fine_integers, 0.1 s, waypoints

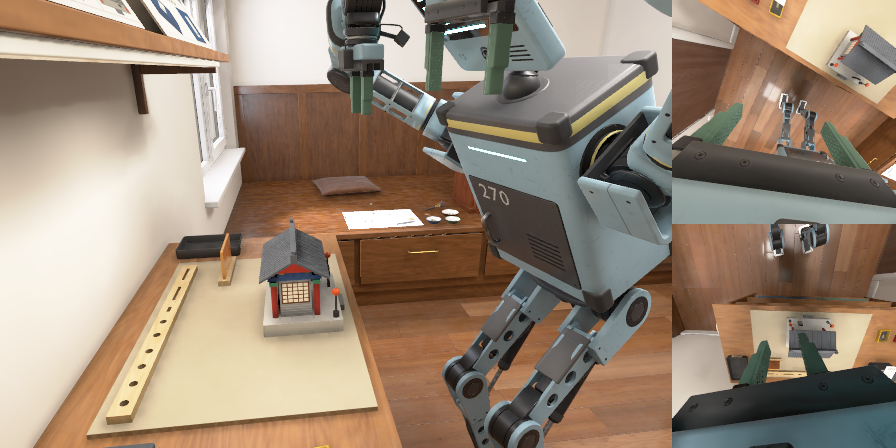R 404 -143 402, 0 0 -100, 0 100 0, 40. L 437 228 460, 0 0 -100, 0 -100 0, 110. Base. Camera 793 704 478, -34 -88 -34, -93 37 -2
40446,-14299,40217,-17,31413,40,4000,43739,22827,45991,31415,-4,51,11000,0,0,0

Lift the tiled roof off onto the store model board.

40563,-14243,40200,4,31414,1,4000,43911,22900,45981,31410,13,-1,11000,7168,4791,1
